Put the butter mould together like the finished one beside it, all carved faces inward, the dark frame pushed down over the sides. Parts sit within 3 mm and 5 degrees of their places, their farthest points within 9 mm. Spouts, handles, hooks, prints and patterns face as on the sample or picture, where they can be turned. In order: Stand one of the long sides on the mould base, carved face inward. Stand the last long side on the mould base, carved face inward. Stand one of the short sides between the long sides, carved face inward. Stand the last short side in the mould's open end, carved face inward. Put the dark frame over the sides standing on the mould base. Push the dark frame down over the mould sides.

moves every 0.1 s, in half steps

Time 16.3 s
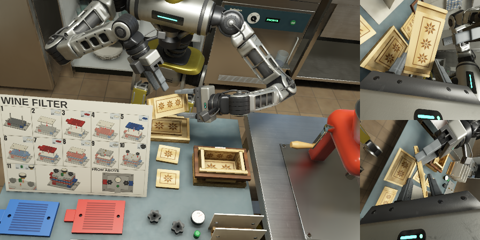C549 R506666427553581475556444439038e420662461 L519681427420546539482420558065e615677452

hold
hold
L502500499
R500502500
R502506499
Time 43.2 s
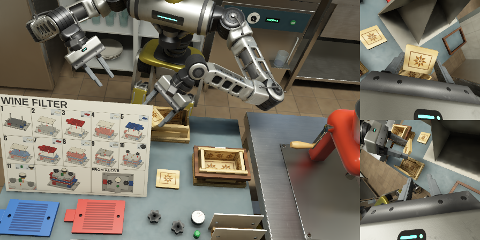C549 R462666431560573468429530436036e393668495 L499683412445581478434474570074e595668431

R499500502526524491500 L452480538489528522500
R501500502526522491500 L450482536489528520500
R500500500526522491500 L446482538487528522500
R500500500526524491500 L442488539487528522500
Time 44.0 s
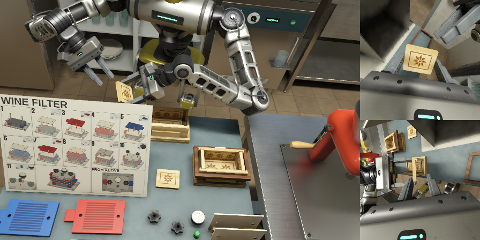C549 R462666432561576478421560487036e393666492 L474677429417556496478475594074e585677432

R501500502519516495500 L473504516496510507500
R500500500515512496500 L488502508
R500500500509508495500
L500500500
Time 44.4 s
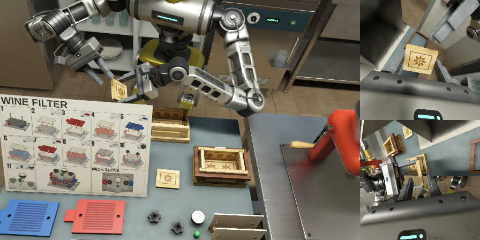C549 R462666432562576481423563501036e394665492 L470678431415553498483476596074e583679432

R500500500
hold
hold
R504504499
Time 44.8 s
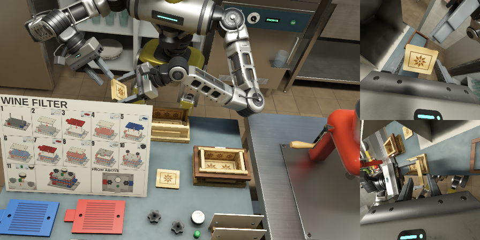C549 R462667432562576480423564502036e394665492 L470678431415553498483476596074e582679432

R508508498
R514516496
R517520495502500499500
R519522495
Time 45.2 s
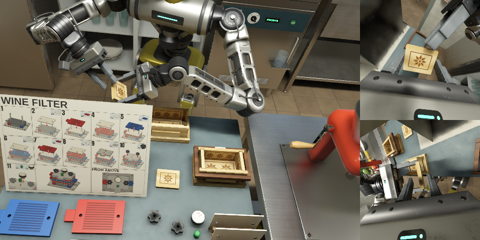C549 R465670431563576481423564502036e395667491 L470678431415553498483476596074e582679432

R519522495
R517520495
R514516496
R508512498
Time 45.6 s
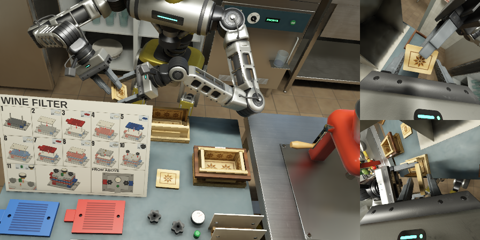C549 R469674430563576481423564502036e396669490 L470678431415553498483476596074e582679432

R506506498
R504502499
hold
hold
R498500501500500500464
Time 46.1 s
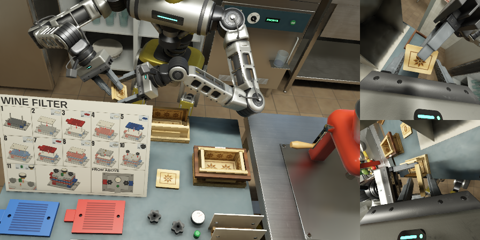C549 R469675430563576481423564502036e397670490 L470678431415553498483476596074e582679432

hold
R500500500
hold
L500500500500500500519
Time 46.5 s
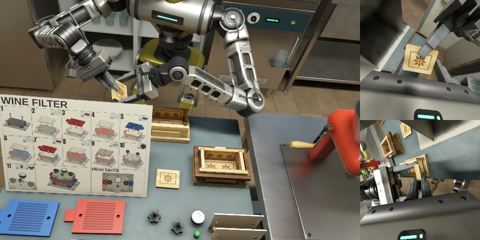C549 R469675430563576481423564502009e396670490 L470678431415553498483476596074e583679432

hold
hold
hold
L504498499
L510494499
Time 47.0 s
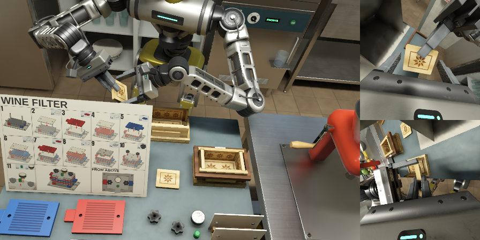C549 R469675430563576481423564502009e396670490 L471677431415553498483476596093e583679432

R502500499499500502500 L522488498
R508502500498500507500 L535482499502500499500
R518504499495502512500 L550478493508496498460
R526508497493504519500 L565476487512494499460
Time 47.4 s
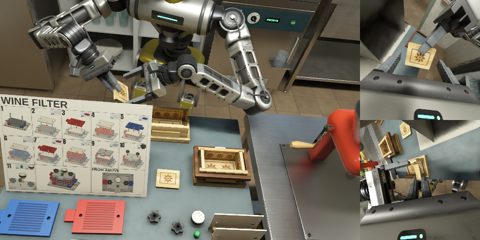C549 R471675430559578479420560501009e397669488 L478674430416554498482474595082e589676433

R534510497490504524500 L576476481518492497460
R541512497489504528500 L582476475521490494483e572466522
R543512497488504532500 L586478472525490493500e574466528
R545512496486504533500 L588480472526488495500e570468535
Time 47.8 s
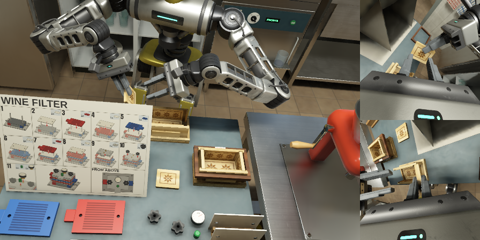C549 R480678429540587471409542500009e403666477 L496668426417556501474460588036e605669438

R545510496486504533500 L588480472526488495500
R545510498486504533500 L586480472526488495500
R543510499488504530500 L585480471526488495500
R543510497488504530500e558458447 L585480471525488493500
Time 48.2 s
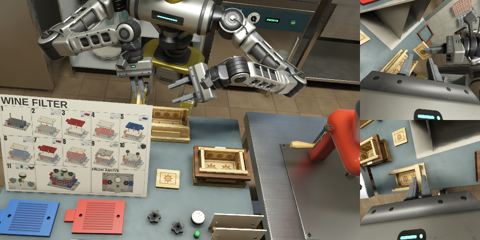C549 R488680429520590461402521499009e416660464 L513664420419558504465447577036e618663447

R536512496488502526500e551448457 L586478472525488493500
R529512498491502521500e539450469 L586478472526488495500
R521512501494502514500e532464479 L580480474526490495500
R512510499496500507500e514476490 L570484477521492494500
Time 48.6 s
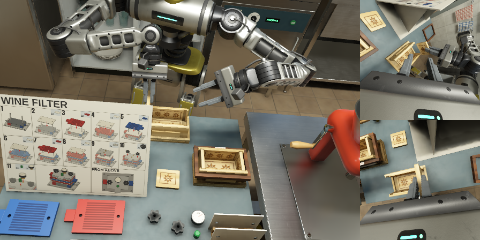C549 R496683428501588453400501501009e425650456 L535659413421560509456433560036e625656454

R504508499499500502500e503488497 L555488483515492496500
L536490488510494497500
L521494492506498498500
hold
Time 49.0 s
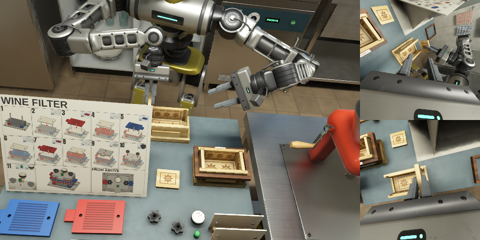C549 R497684428500588453400500501009e426649456 L544657410422561511452429552036e627654456

hold
hold
hold
R500504500
R500508500
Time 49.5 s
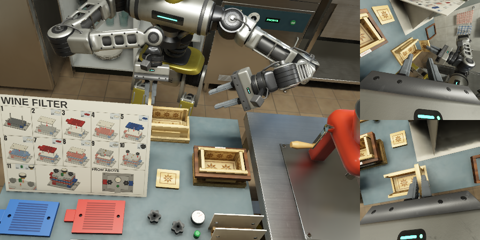C549 R497685428500588453400500501009e426649456 L544657410422561511452429552036e627654455

R498514501
R498516501
R500516500
R500518500
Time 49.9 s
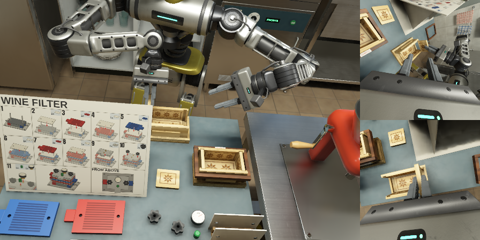C549 R497687428500588453400500501009e425651456 L544657410422561511452429552036e627654455

R500526500
R500532500
R500538500
R500540500
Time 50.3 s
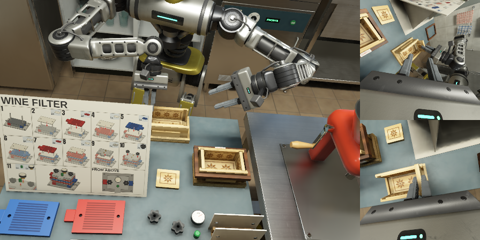C549 R497694428500588453400500501009e425654457 L544657410422561511452429552036e627654455

R500538500
R500534500
R500528500
R500520500
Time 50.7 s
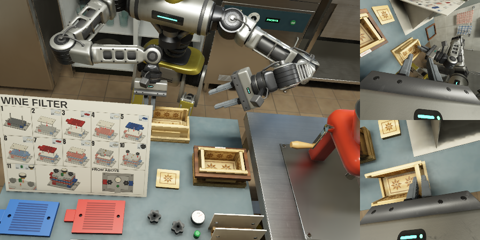C549 R497702428500588453400500501009e425659458 L544657410422561511452429552036e627654455

R500514500
R500508500
hold
hold
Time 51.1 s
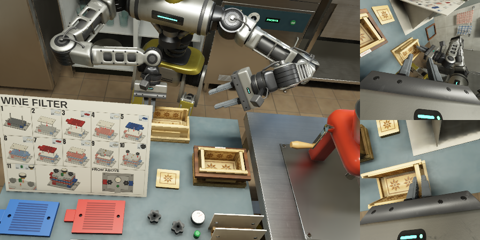C549 R497704428500588453400500501009e425660458 L544657410422561511452429552036e627654455

R500502500500500500514
hold
hold
hold
R500494500
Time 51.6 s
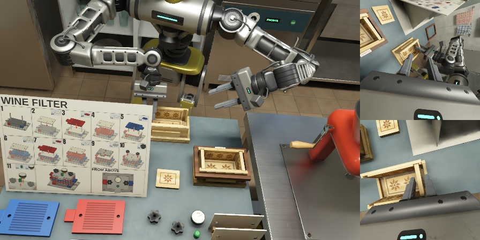C549 R497705428500588453400500501023e425660458 L544657410422561511452429552036e627654455

R500488500
R501474502
R503458503
R507446502500500500540
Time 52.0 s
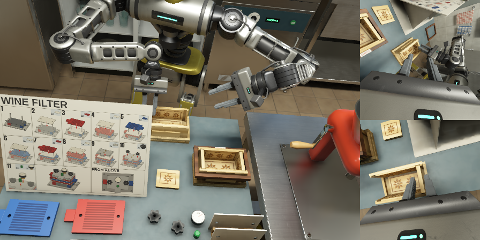C549 R497697428500588453400500501023e425657458 L544657410422561511452429552036e627654455

R516438500500500500540
R528446495500500500540
R541466483500502500540
R551492467498502501540
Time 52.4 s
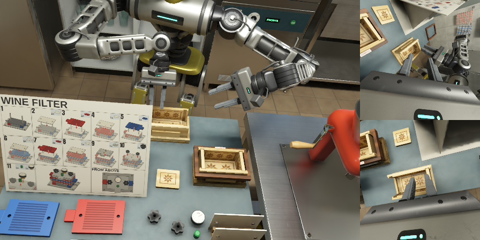C549 R504688426500588453400500501040e432651454 L544657410422561511452429552036e627654455

R555518452498502501540
R552534438498502501533
R544536426
R533532414498500499500
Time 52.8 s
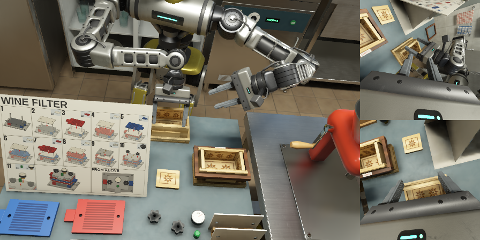C549 R515694411498588452400500503088e444653451 L544657410422561511452429552036e627654455

R520528407496502499500
R511524410
R503520418
R497516437
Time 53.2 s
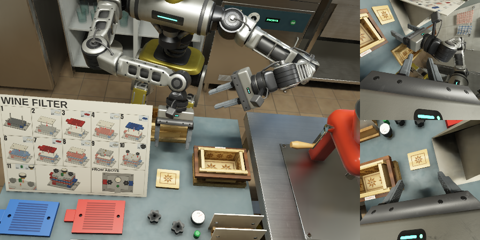C549 R517699392498587451400500504088e452654450 L544657410422561511452429552036e627654455

R497512457
R498508476
hold
hold
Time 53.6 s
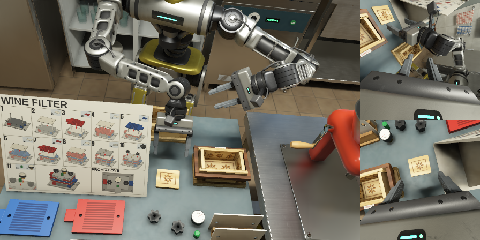C549 R517700388498587450400500503088e454654450 L544657410422561511452429552036e627654455

hold
R499506496
R500512494
R501522489
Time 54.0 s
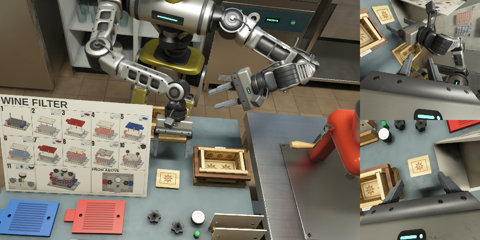C549 R517702387498587450400500504088e455655450 L544657410422561511452429552036e627654455

R500530485
R499534482
R499536482
R498532484
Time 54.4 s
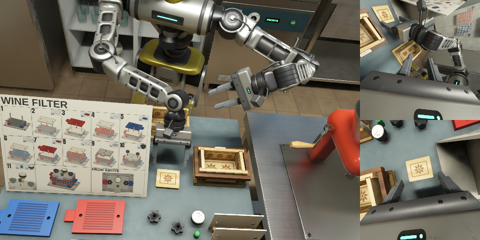C549 R516710383498587450400500504088e457658450 L544657410422561511452429552036e627654455

R498528486
R501526487
R499522490
R499520490
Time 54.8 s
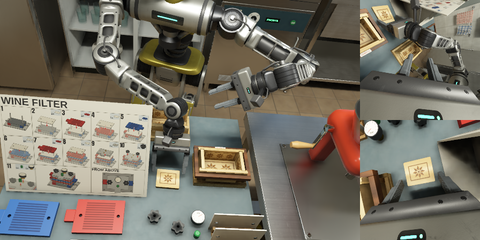C549 R516715380498587450400500504088e460660451 L544657410422561511452429552036e627654455

R500518492
R500512494
R499506496
hold
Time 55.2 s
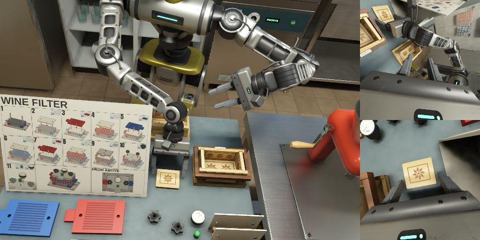C549 R516718379498587450400500504088e461662451 L544657410422561511452429552036e627654455

hold
R500500500500500500460
R500500500500500500460
R500500500500500500460
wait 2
R500500500500500500490
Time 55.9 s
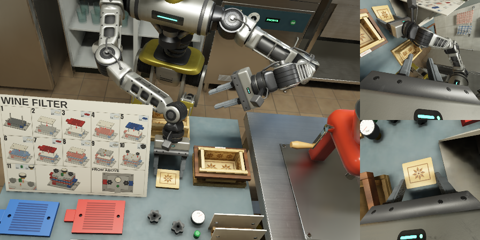C549 R516718379498587450400500503074e461662451 L544657410422561511452429552036e627654455

R500498500500500500490
R501494504500500500490
R500486506
R499474513
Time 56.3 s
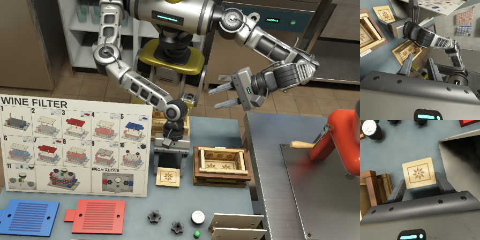C549 R516716380498587450400500504074e460661451 L544657410422561511452429552036e627654455

R503462520499498498500
R508450529497494497500
R512442536495488495500
R518440545494482491500
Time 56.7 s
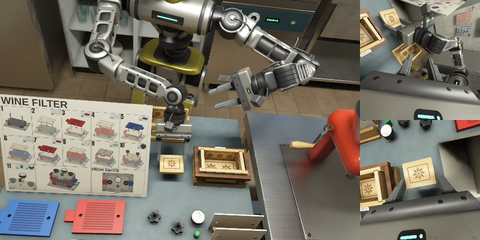C549 R518706386503585448400502498074e454657450 L544657410422561511452429552036e627654455

R522442552492476488500
R522444556490472486500
R520448559488470485500
R516454558488468485500
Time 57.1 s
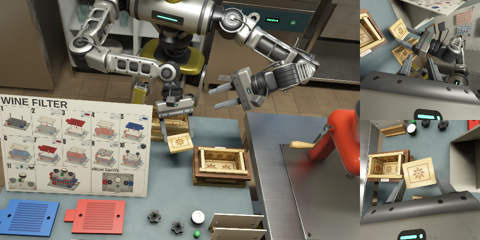C549 R523692400526579444404513474074e442655452 L544657410422561511452429552036e627654455

R507460556489468484500
R497466551489470484500
R491472544488470485500e435504526
R485482535488468485500 L494504502504498499500
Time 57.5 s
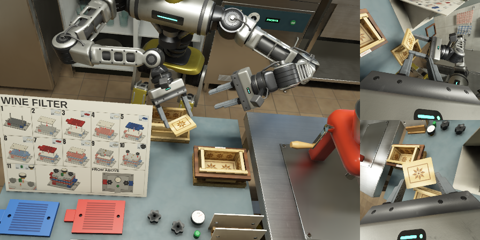C549 R522685411547569445415520451074e428656456 L544657410422561511452429552036e627654455

R479488529489468484500 L488508503508496498500
R475492521489470484500 L479514506514492496500
R475496515488470485500 L472518510520490497500
R476498513488468485500 L464524512524490496500
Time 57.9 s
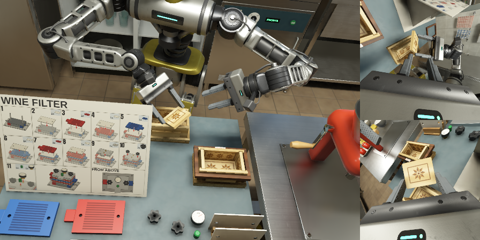C549 R516683416567558453432524431074e414659465 L539660412423562514447425540036e626655454

R478498512490468486500 L460526513528488495500
R481494514490470486500 L458528514529486494500
R484490519488470485500 L458528514529486494500
R487490520488472487500 L462524512525488493500
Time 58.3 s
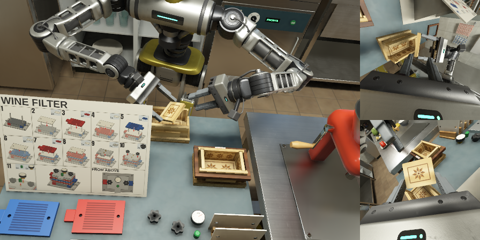C549 R512682419582546466452524415074e405659473 L529666415424561520441421517036e622659449

R490488517491476488500 L468520511519490495500
R496490516494484491500 L477514508514492498500
R497492511495490495500 L486510504510494499500
R500496506497494497500 L494504502506498498500
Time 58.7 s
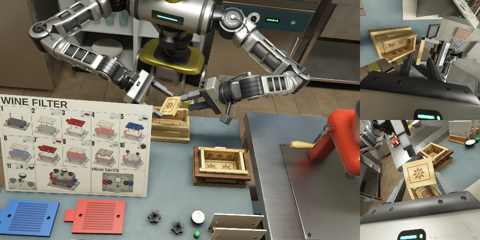C549 R511680422588539473463522410074e403662476 L525669416424561522439421506036e619661447

hold
hold
hold
L496504501
L490506501
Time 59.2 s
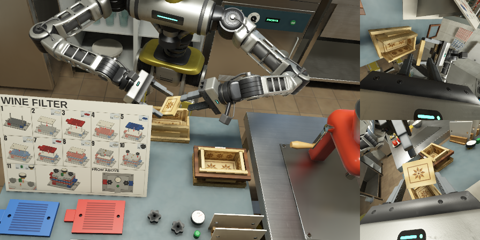C549 R511680422588539474464522410074e403663476 L525669416424561523438421506036e619661447

L485510504
L481514505
L477518506499500498500
L475518507
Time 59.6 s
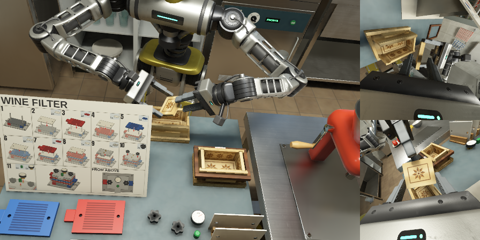C549 R511680422588539474464522410074e403663476 L520673417424561523438422506036e617663445

L479516506
L485514504
L490510503
L494504502
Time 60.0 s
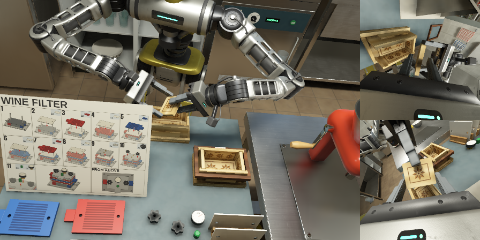C549 R511680422588539474464522409074e403663476 L516676418425562523438422506036e615664444

L496502501
hold
hold
L500500500500500500464
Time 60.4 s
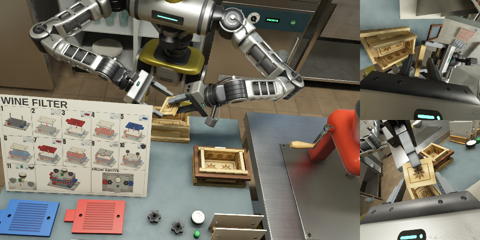C549 R511680422588539474464522409074e403663476 L516676419425562523438422506036e615665444

hold
hold
hold
R500500500500500500520
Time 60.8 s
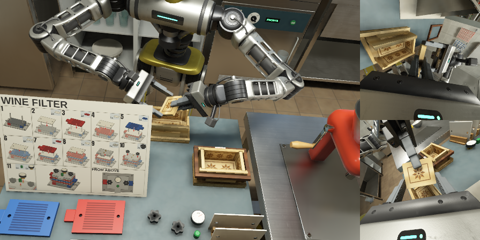C549 R511680422588539474464522410074e403663476 L516676419425562523438422506009e615665444

hold
hold
hold
R498500501
R493498504 L502500501499498496500
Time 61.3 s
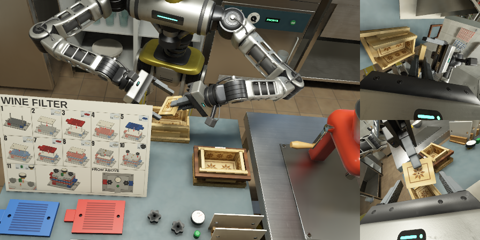C549 R511680422588539474464522410094e403663477 L516676419425562522438422506009e615665444

R483494507501500502500 L505502503496498493500
R468492511501498504500 L508506506494496487500
R454494513499496504460 L510508508492494479500
R434502516498494509460 L511508509489494474500
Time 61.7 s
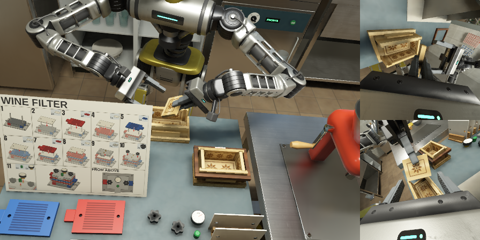C549 R502678424587542475465521409071e399662481 L518677420432572516428431507009e615662443

R420510520498492515460 L513510511488492472500
R411518522499488519482 L514510513488492470500
R407526523499486521500 L516508512486492471500
R405530524498486523500e472480549 L515508510486492471500
